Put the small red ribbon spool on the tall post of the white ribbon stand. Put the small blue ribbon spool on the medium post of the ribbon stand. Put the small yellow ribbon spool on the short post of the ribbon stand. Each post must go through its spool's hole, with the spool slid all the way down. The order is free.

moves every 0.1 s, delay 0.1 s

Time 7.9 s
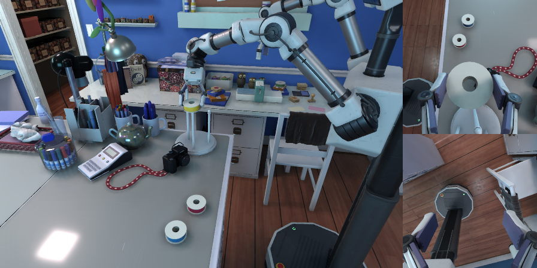C532 R581590592500600500553500585096e647514552 L492598465491575435402504519066e560533458

L530501548498494501500
L528511547498491502500
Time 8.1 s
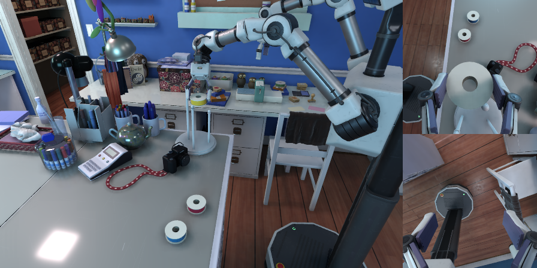C532 R582590592500600500553500585096e647514552 L499597478493574433401503514066e566536469

L524521544498488502500
L517529536498487501500
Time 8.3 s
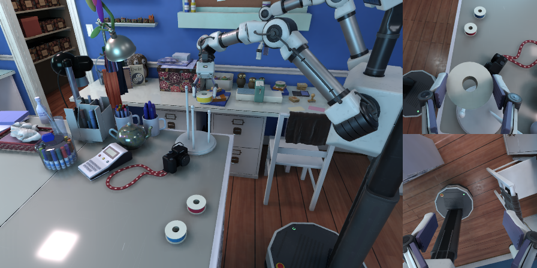C532 R582590593500600500553500585096e647514552 L504601487497572431400501506066e567542477

L511532527498488501500
L508527517499491501500
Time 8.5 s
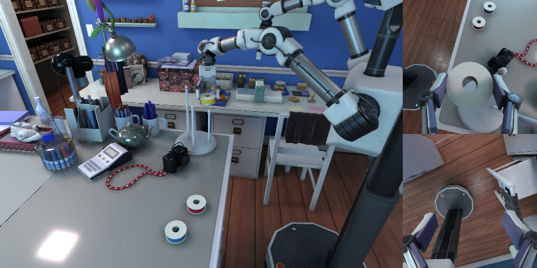C532 R582590593500600500553500585096e647514552 L506606492501571430400501499066e566546479

L507519511500495501500
L506509505
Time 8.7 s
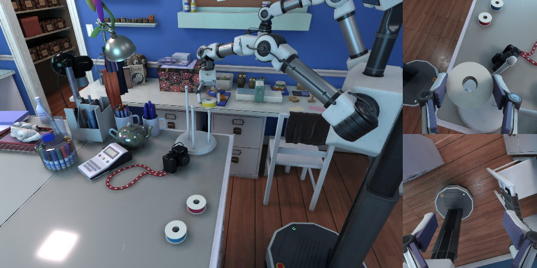C532 R581590593500600500553500585096e647514552 L508612497505571429400500493066e563554483

hold
hold
